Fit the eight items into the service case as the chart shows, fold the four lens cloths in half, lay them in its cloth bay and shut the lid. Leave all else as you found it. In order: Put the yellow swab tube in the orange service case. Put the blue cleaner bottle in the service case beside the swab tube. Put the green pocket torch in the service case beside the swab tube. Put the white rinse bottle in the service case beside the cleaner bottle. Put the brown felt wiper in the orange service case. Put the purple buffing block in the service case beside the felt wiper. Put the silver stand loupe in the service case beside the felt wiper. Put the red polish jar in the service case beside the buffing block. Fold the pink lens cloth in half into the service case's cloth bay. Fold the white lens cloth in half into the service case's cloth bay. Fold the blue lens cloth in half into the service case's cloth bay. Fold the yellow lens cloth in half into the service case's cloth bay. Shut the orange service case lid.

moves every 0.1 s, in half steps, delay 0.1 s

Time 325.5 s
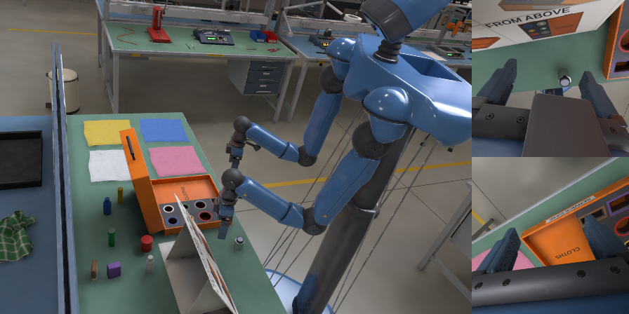C534 R548750597500600500504500400094e624713592 L538749502500600500496500600094e614712487

hold
B500499501
B500496504
B499492507
B499487511
B499483514
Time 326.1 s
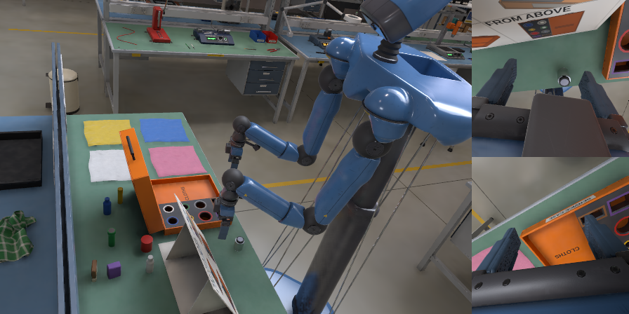C534 R547750597500600500506500400094e624713593 L539750502500600500494500600094e614712488

B499479518
B499475521
B499471525
B499468528
B499465531
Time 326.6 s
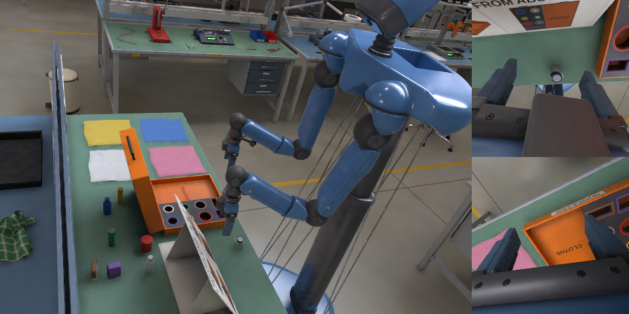C534 R542750603500600500514500401094e620713604 L542749507500600500486500599094e618712499

B499462533
B499458536
R500500502 B499455539
B499453541
B499451543
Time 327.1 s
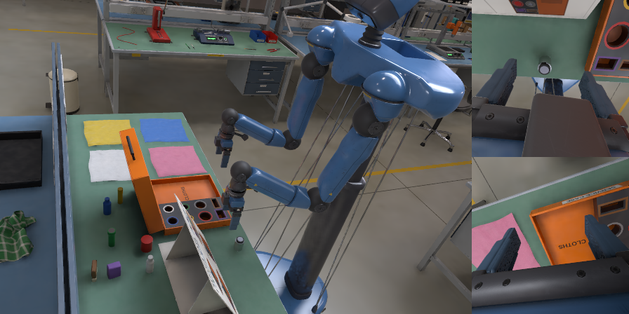C534 R533749611500600500527500404094e610713622 L546749516500600500473500596094e623712517

B499448545
B499446547
B499445548
B499444549
B499442550
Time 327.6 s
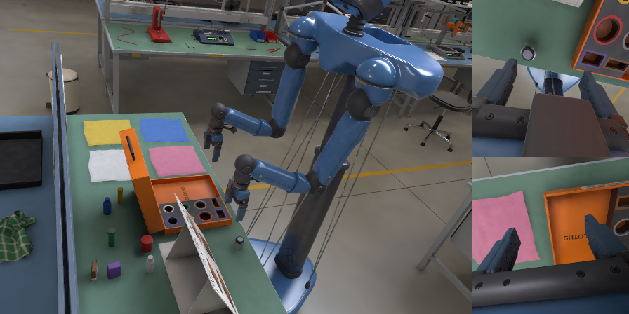C534 R520749619500600500544500410094e594713643 L550749528500600500456500590094e625712542

B499441551
B499440552
B499440552
B499441551
B499442551
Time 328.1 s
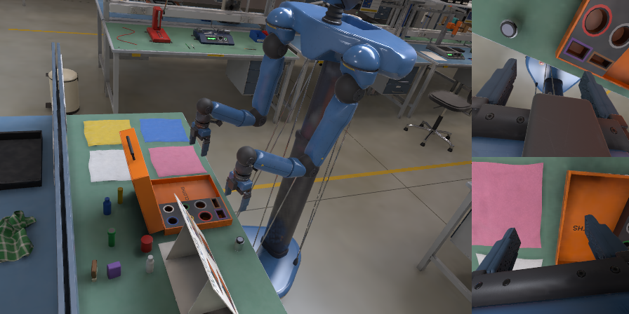C534 R504750625500600500561500421094e572713663 L551749541500600500439500579094e622712570

B499442550
B499443550
B499444549
B499446547
B499447545
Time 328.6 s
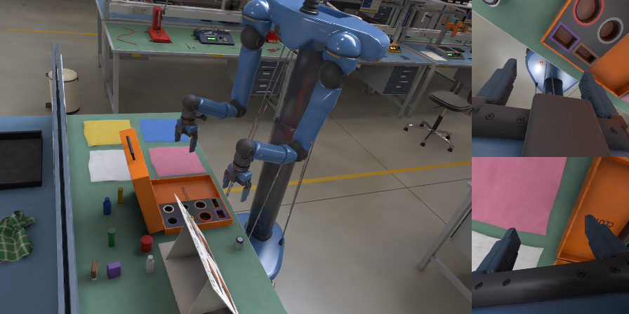C534 R488750628500600500575500434094e547713678 L550749554500600500425500566094e614712596

B499449544
B499452542
B499455540
B499458537
B499461534
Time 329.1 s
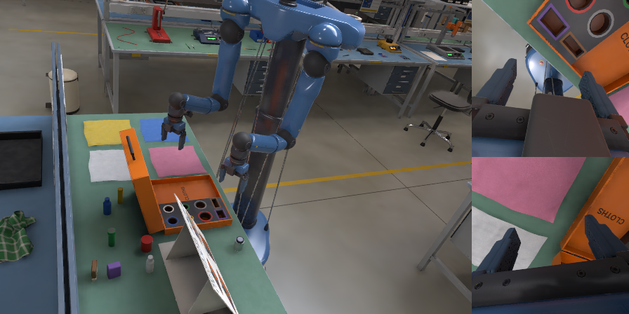C534 R474750627500600500585500447094e524713687 L547749565500600500415500553094e603712617

B499463532
B498466529
B498470526
B499475522
B499479519
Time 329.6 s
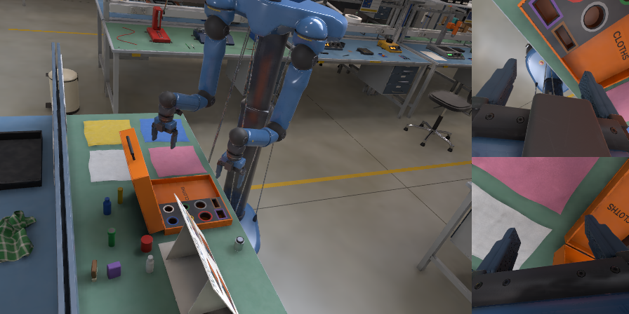C534 R464750626500600500590500457094e506713691 L544749573500600500410500543094e593712631

B499482516
B499486513
B500490509
B500494505
hold
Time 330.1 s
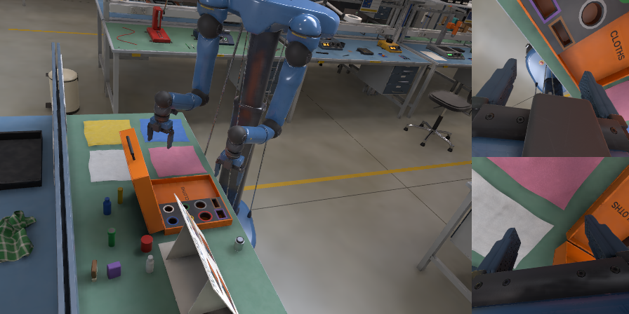C534 R460750625500600500592500461094e498713692 L542749575500600500408500539094e588712637

hold
hold
E496503
E476519
E448542
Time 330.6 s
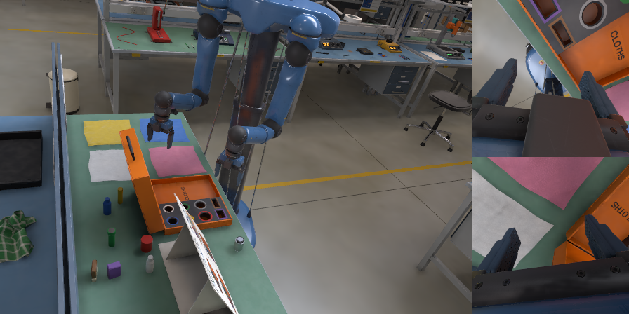C534 R461750625500600500592500461094e498713692 L543750575500600500408500539094e588712638

E424561
E418566
E435552
hold
hold
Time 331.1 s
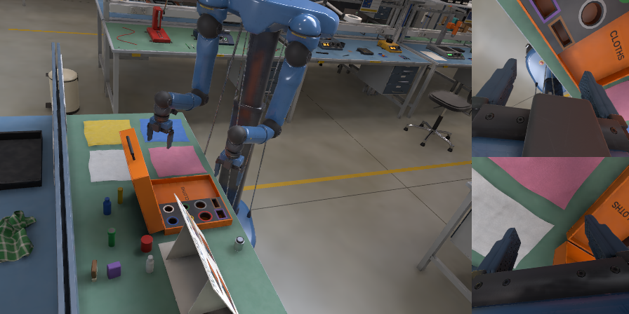C534 R460750625500600500592500461094e498713692 L542750575500600500408500539094e588712638

hold
hold
hold
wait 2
R500500497499504499500 L503498497
R497500492498508496500 L507494490499498501500
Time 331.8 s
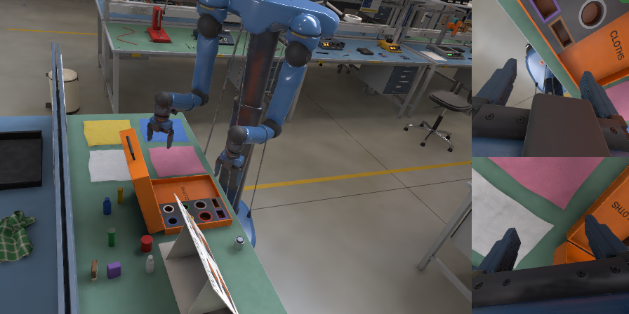C534 R460750625500600500592500461094e498713692 L542749575500600500408500539094e588712638

R492498485497514494500 L512490481496496502500
R490498478494520492496 L516488474496494502497
R490498472494526489500 L520484467494492503500
R487498469494530486494 L524480462493490505496
R486494468492530488500 L525480461494490503500
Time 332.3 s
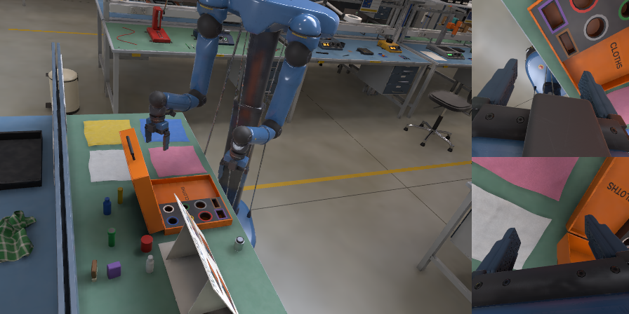C534 R458749619508600495583491445094e495713688 L547746569498600496406499534090e588712636

R486494468492530488500 L527482462494492503500
R484492470494530486500 L528482463494492503500
R483492471495530485497 L530480465493492502497
R482490470494530483500 L531478466493492502500
R480488471492530485500 L531480466493490502500
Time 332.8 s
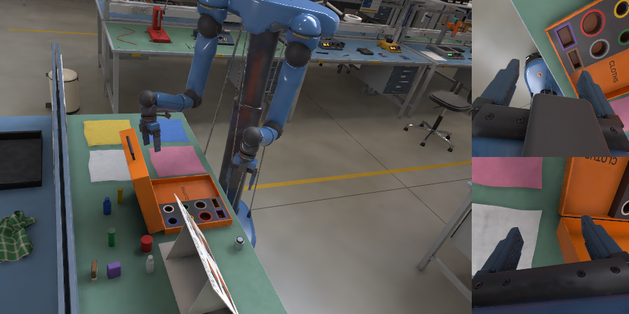C534 R454748610519597485561477424085e490712681 L554741558495599490403498526087e588711632

R482486473495530485500 L532480467493490502500
R480484474496530483496 L535480467493492502500
R478484474496530483500 L537478469493492502500
R478484474496530483500 L537478469493490502496
R476482476496528483500 L537480471493490502500
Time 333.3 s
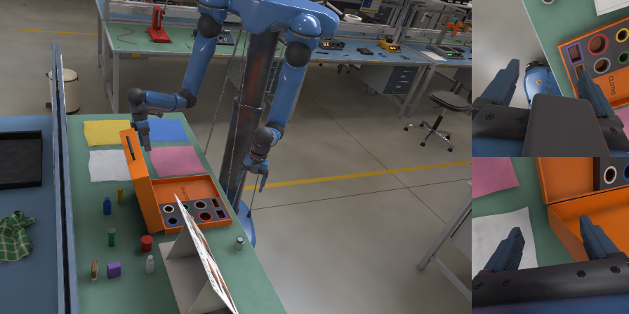C534 R448744603528592474532466412081e483711676 L564735549494598483402497517087e590710628

R475480477496528483496 L538480473492492500495
R475478477498528482500 L541478473492492500500
R469478477498530482500 L541478473493492502500
R466478477496530480500 L540480474494490500500
R465476479496528480496 L540480474493490499497
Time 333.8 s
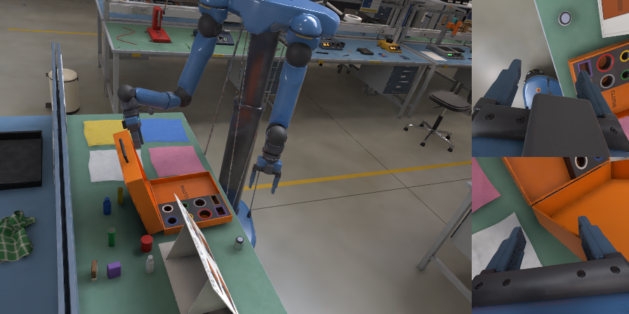C534 R442738596536586463501460408077e477708672 L576729541494597476401496509082e592709625

R464474480498528479500 L541478475493492499500
R462470482498530479500 L544476478493492499500
R462466485498530479500 L546476480493490499500
R460466488498528479497 L546476482493490499500
R460466488498528479500 L547476484493492499500
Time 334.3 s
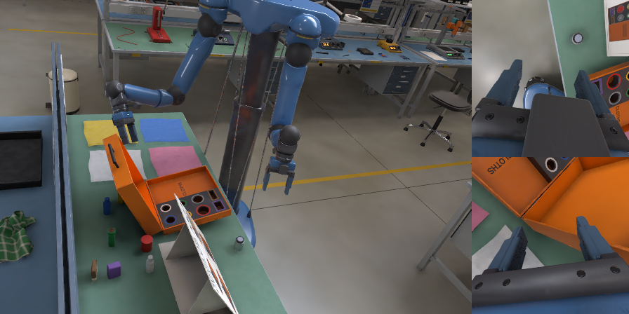C534 R433731591542577452470462412069e469705669 L588724535497595470400497501079e595708621

R458464489498528479500 L547476484493492499496
R460466491499526477500 L546476485491490498500
R461464489499526477496 L549478485491490498495
R461464489499526475500 L550478486493490499500
R463464493499524475500 L552478488493490499500
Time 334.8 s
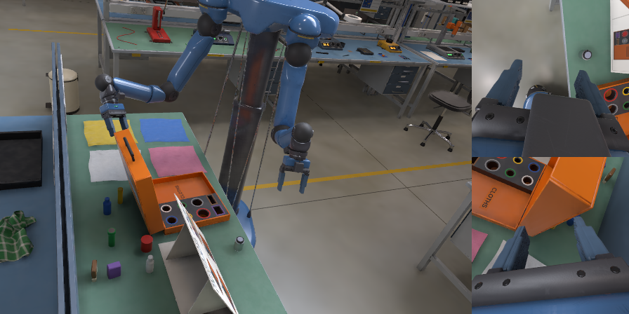C534 R423721588545567441442471424065e461702667 L601717530501593463400498492079e598708619

R463462496499522475500 L555476490494492497500
R464460497499522475497 L555476493494492497500
R463456499499522475500 L554476495493490496496
R462458500499520475500 L552476496493490496500
R463462502499518475500 L549478496494492497500
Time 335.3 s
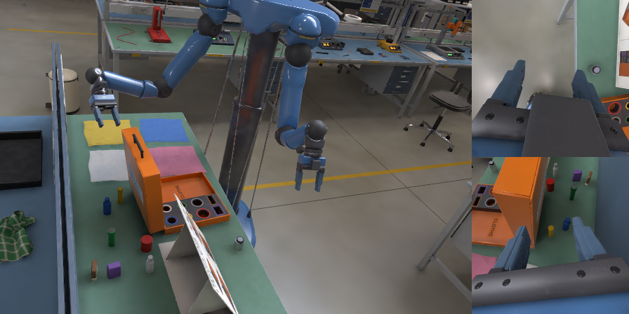C534 R412710587546555430422488439062e454698667 L616711528507590457401499484071e602706616

R469468501499516477500 L541480497494494497500
R480476501499510486500 L530486497496494499500
R489484501498506493497 L518492498
R494492500 L508496500
hold
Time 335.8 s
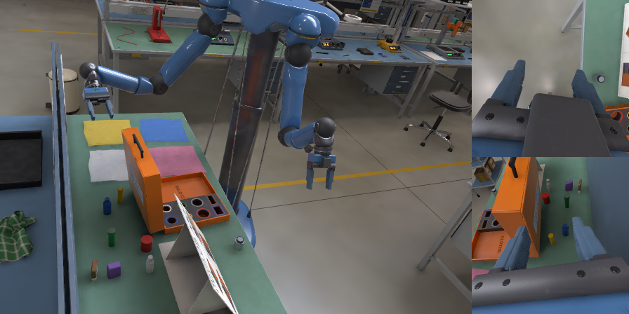C534 R406703587546547425415499447062e448694667 L625707527509589454402500479071e605705615

hold
R500500500501500499500
hold
R500500500500500500500
hold
R501500501
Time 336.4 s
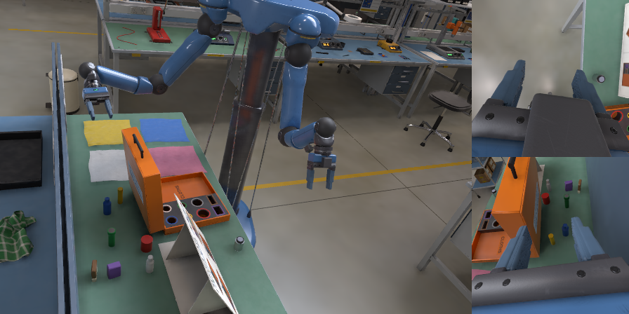C534 R406703587546547425415500448059e448694667 L625707527510589455402500479071e605705615

hold
L500500500
R500504500 L500504500
R500512500e500514500 L500512500e499514501
R500522500e500526500 L500522500e500526500
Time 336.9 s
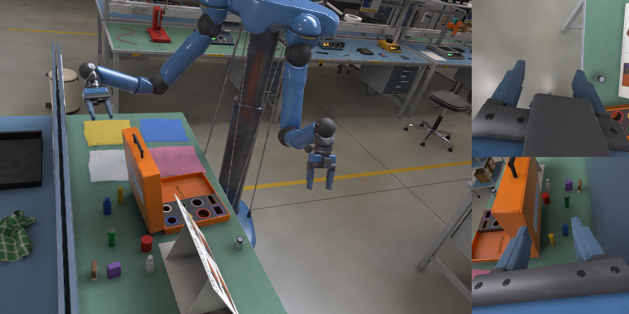C534 R406704587546547425415500447059e448694667 L625708527510589455402500479071e605705615

R500530500e500534500 L500530500e500534500
R500536500e500538500 L500536500e499538501
R500544500e501542501 L500544500e499542504
R500552500e501542501 L500552500e498544509
R500546500e501542501 L500546500e497542506
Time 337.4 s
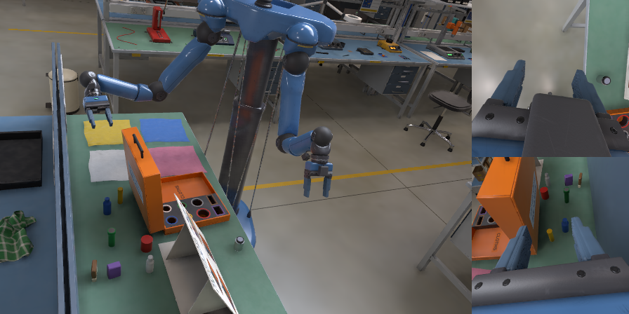C534 R406715587546547425415500448059e448703667 L625718527510588454402500479071e605715615

R500538500e500540500 L501538501e499540501
R500536500e500540500 L500536500e500540500
R500540500e500540500 L500540500e499542501
R500542500e500542500 L500542500e499542501
R500538500e500542500 L500538500e500542500
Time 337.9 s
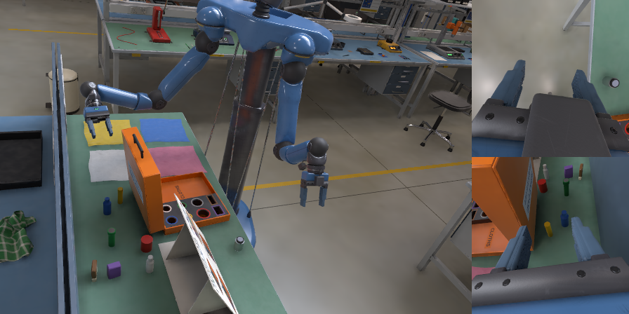C534 R406727587546547425415500448059e448715667 L625730527510589454402500479071e605726616

R500538503e500542500 L500538500e500542500
R500540503e501542501 L500542500e500542503
R500540500e500540500 L501542501e500542503
R500538500e500540500 L501536501e500540500
R500540500e500540500 L500538500e500540500
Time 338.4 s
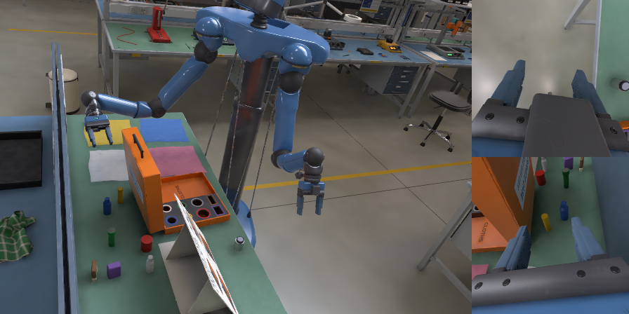C534 R406738587546547425415500448059e448726667 L625742527510589455402500479071e605738616

R500540500e500540500 L500538500e499540501
R500540500e500540500 L500540500e499540501
R500536500e500540500 L500538500e500540500
R500538500e500540500 L500538500e500542500
R500538500e500540500 L500538500e500540500
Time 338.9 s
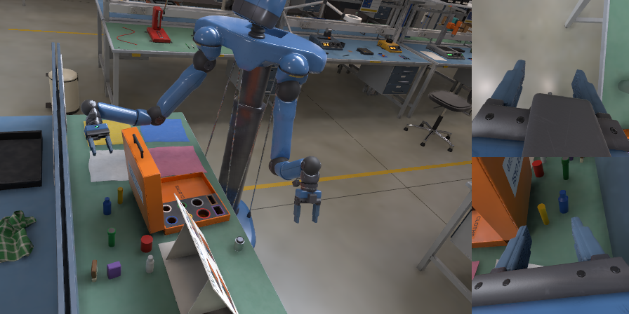C534 R406749587546547425415500448059e448737667 L625753527510589454402500479071e605749616

R500540500e501540501 L500540500e500542503
R500538500e500540500 L500538500e499540501
R501538501e500540500 L501538501e499540501
R501538501e500540500 L501538501e499540501
R500540500e500540500 L500540500e499540501
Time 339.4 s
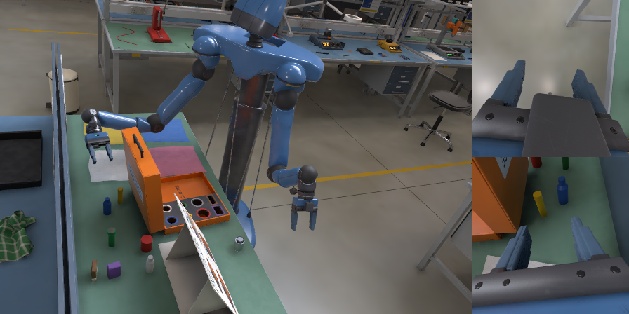C534 R406760587546547425415500447059e448748667 L625764527510589454402500479071e605760616

R500538500e500540500 L500538500e500540500
R500532500e499540499 L500532500e500540497
R500524500e497536500 L500524500e501536493
R500514500e499522499 L500514500e500522497
Re500508500 L500506500e499508501
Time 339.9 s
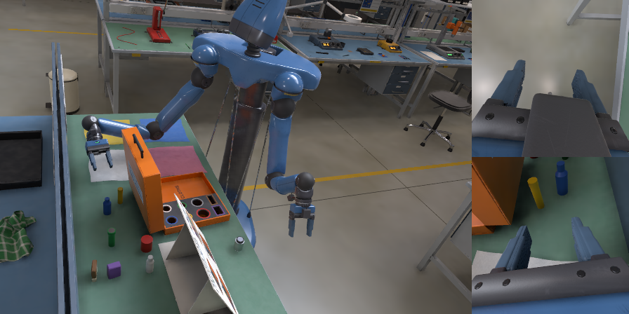C534 R406769587546547425415500448059e448759667 L625772527510589455402500479071e605770615

hold
hold
hold
R500502500 E505493
E521471
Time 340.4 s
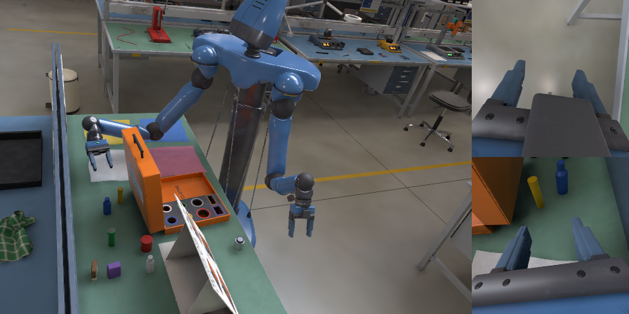C534 R406769587546547425415500448059e448760667 L625773527510589454402500479071e605771615

E541442
E557420
E559418
E545438
hold
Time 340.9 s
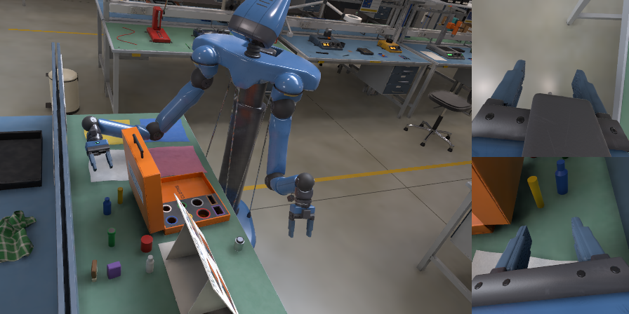C534 R406769587546547425415500448059e448760667 L625773527510589455402500479071e605771615

hold
hold
hold
hold
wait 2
R504500495501498502500
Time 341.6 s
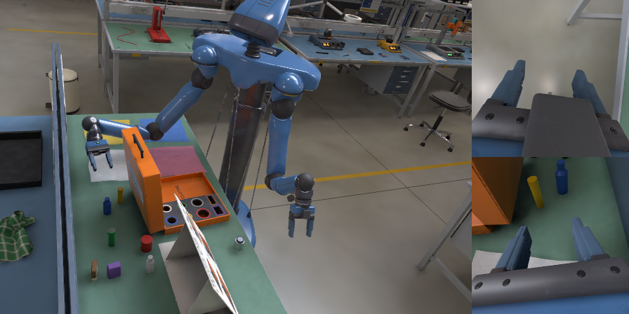C534 R406769587546547425415500448059e448760667 L625773527510589455402500479071e605771615

R512500488502494503496
R522500475506486506500
R532502465510480508492
R541500455512476512500
R545500450514474512495
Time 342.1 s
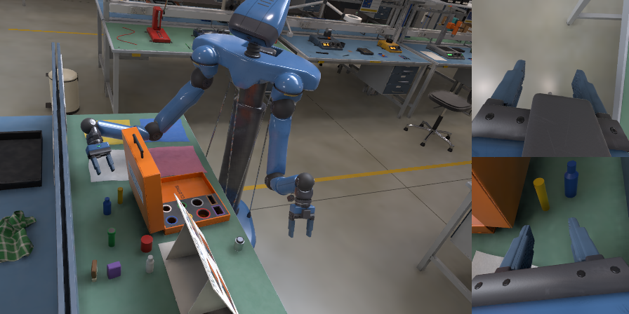C534 R412769581552554434422499438051e447757662 L625773527510589455402500479071e605771615

R546500447515472514500
R545500450514472515497
R541500455512476512500
R535500461511480510500
R523498472507486508500
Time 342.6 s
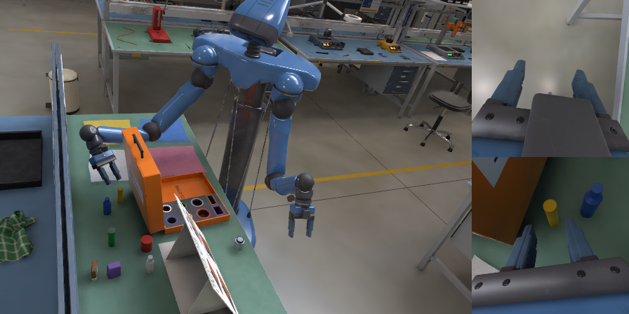C534 R424770567559568455440499420043e447749647 L625773527510589455402500479071e605771615

R514498485505490504500
hold
hold
hold
hold
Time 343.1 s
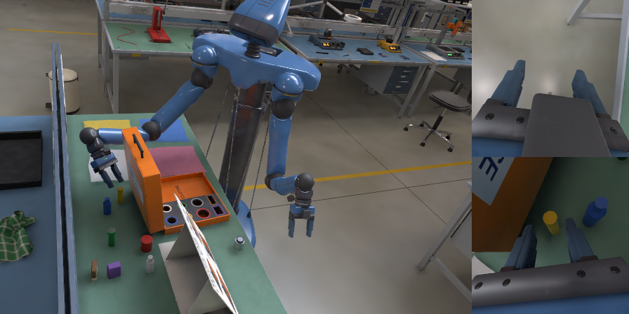C534 R426769564559571461445500417043e447745642 L625773527510589455402500479071e605771615

R503502498
R507506496500500500497
R509514492500500500497
R514520489
R521524488
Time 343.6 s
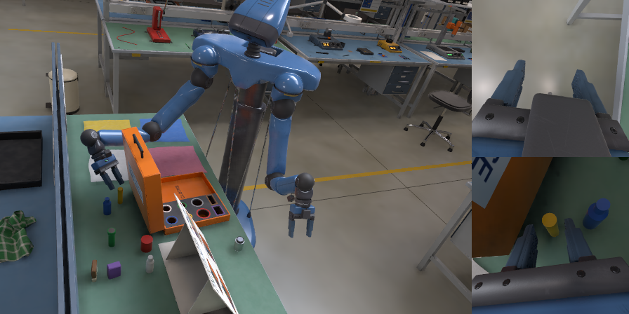C534 R428772563559570461445500417040e448745642 L625773527510589455402500479071e605771615

R522526487
R520524486
R516520488
R512514493
R509508495
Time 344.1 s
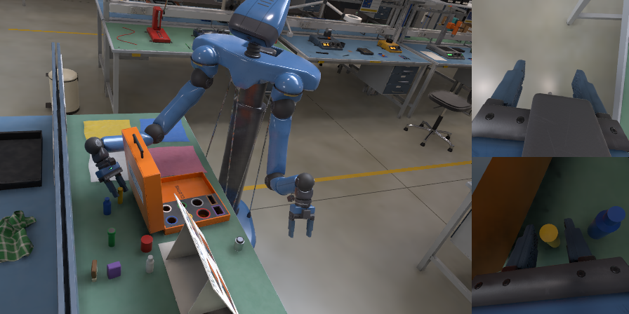C534 R433778560559571461445500417040e451747641 L625773527510589455402500479071e605771615

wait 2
R498500501500500500496
hold
R500498500
hold
R501500502500500500496
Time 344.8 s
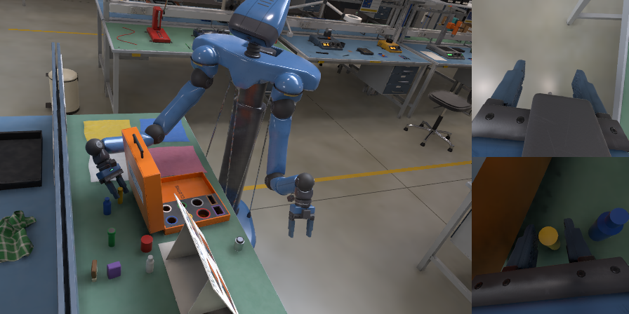C534 R434779559559571461445500417036e452748641 L625773527510589455402500479071e605771615

R501500502
R500500500500500500496
R500498500
R500498500498500501496
hold
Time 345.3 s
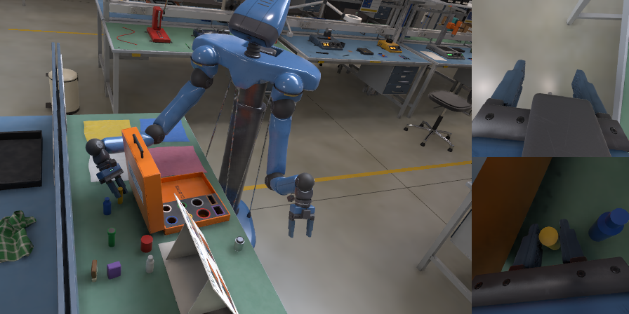C534 R434779559559571461445500417028e452748641 L625773527510589455402500479071e605771615

R500500500500500500496
hold
R500500500500500500496
hold
hold
R498490504
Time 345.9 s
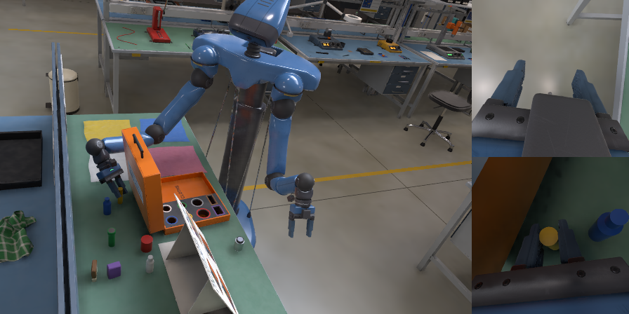C534 R434779559559571461445500417025e452748641 L625773527510589455402500479071e605771615

R492480510
R479468524494506497500
R467460538490510494500
R462454553484512493500
R460448561481516491500
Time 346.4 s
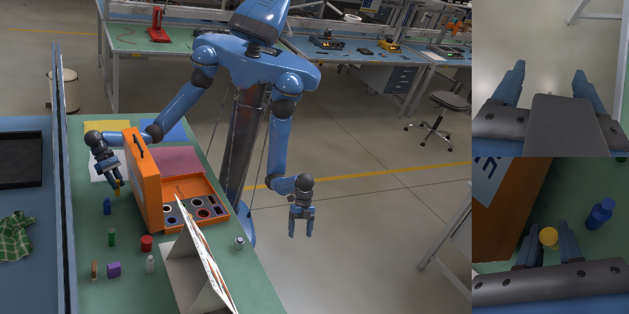C534 R428771565558567454440497420025e451750645 L625773527510589455402500479071e605771615

R466442564481518491500
R475436564481516491500
R489434564481516491500
R503432563483516491500
R518430562486514492500
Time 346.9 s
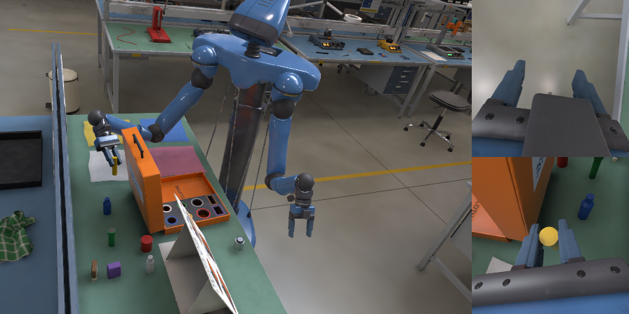C534 R422754583553552433427488432025e450758660 L625773527510589455402500479071e605771615

R531430556486512492500
R544432551489510493500
R554434545491508493500
R563438535494506494500
R571444525497502495500
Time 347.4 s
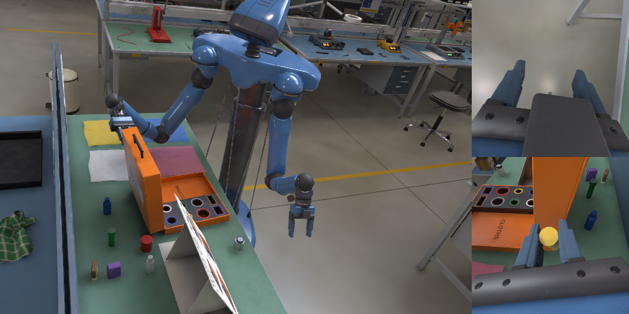C534 R432736598548541423419486442025e456765670 L625773527510589455402500479071e605771615

R581454510
R586464493501498497500
R588478476504494500500
R587492462507492500500
R583506451508490502500
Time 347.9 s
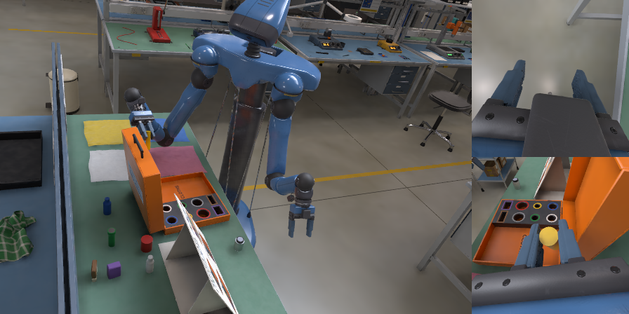C534 R455726596550542424420488441025e461768668 L625773527510589455402500479071e605771615

R575518446509490504500
R568526441509490504500
R564532439510492506500
R559536439509492507500
R556540437509490507500
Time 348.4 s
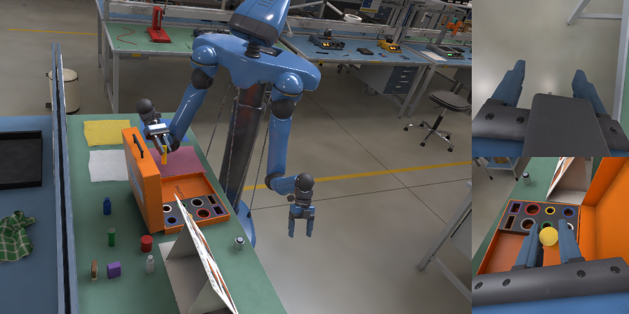C534 R475733581555551433426491433025e470768658 L625773527510589455402500479071e605771615

R554544438510490506500
R554548438510490506500
R552550439510490506500
R552550439510490506500
R550552440510492508500
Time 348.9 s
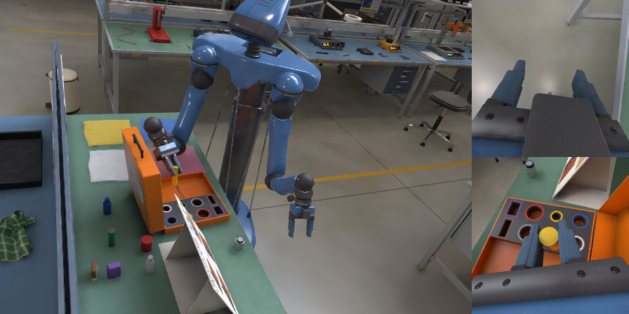C534 R490746563558560445434494425025e478766650 L625773527510589455402500479071e605771615

R549554441510492508500
R549554441510490506500
R547554442509490504500
R543548447508492505500
R536542455506492506500
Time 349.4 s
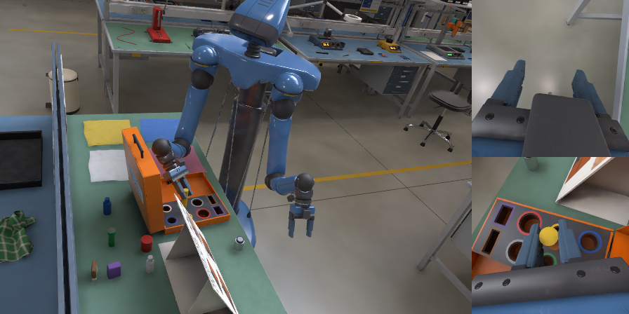C534 R504761547559568457442499419025e485762641 L625773527510589455402500479071e605771615

R524530470505494504500
R513516483
R505508492
R501502497500500500500
hold
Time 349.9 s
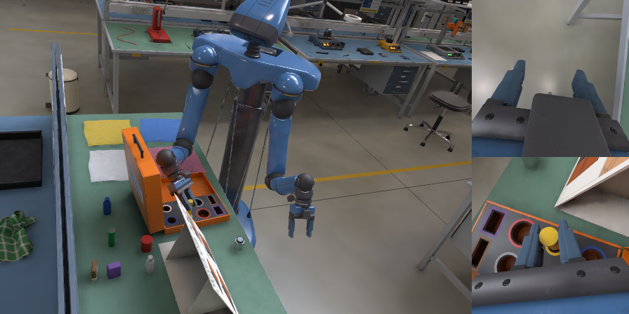C534 R509767541559570461445500417025e488759636 L625773527510589455402500479071e605771615

hold
R500502500
R499506503
R499512503
R498516501
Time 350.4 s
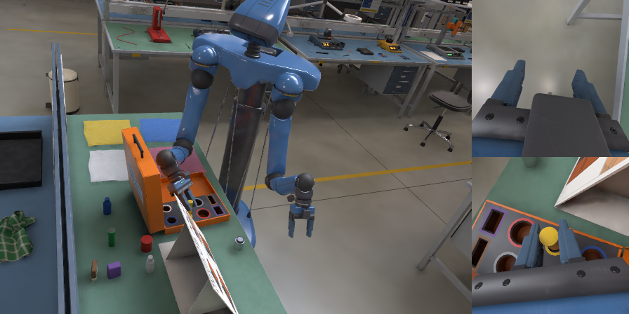C534 R509768541559571461445500417025e488759636 L625773527510589455402500479071e605771615

R500520500
R501522502
R501524502
R500522500
R500520500
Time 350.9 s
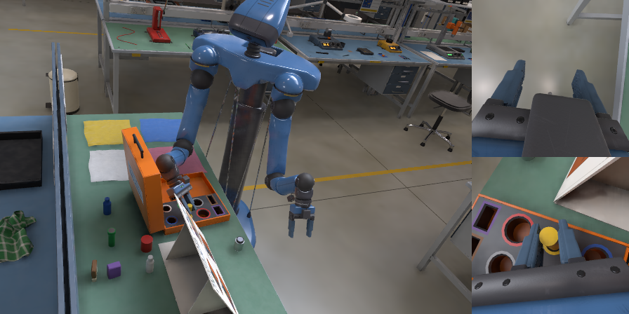C534 R509774542559571461445500417025e488760638 L625773527510589455402500479071e605771615

R500518500
R500514500
R498510501
hold
hold
